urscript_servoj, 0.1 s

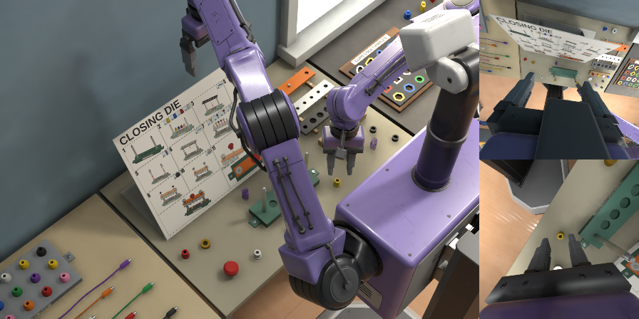R joints 105 48 53 129 -70 -69 138, 333 -133 72, -13 12 -98, 69 72 0, 36. L joints 143 -8 26 51 27 -112 61, 569 60 436, 0 0 -100, 0 -100 0, 94. Torso joints 699. Base. Camera -234 704 1496, 43 -39 -81, -69 -72 -2
servoj([1.8244, 0.8370, 0.9234, 2.2521, -1.2295, -1.2008, 2.4120]) # right
rq_move(156) # right
servoj([2.4932, -0.1337, 0.4465, 0.8973, 0.4712, -1.9547, 1.0694]) # left
rq_move(0) # left
set_torso([0.699])
set_base([0.000, 0.000, 0.0000])

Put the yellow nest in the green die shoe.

servoj([1.7935, 0.8276, 0.9207, 2.2379, -1.2676, -1.1804, 2.4250]) # right
servoj([2.4945, -0.1331, 0.4466, 0.9020, 0.4697, -1.9506, 1.0675]) # left
set_torso([0.700])
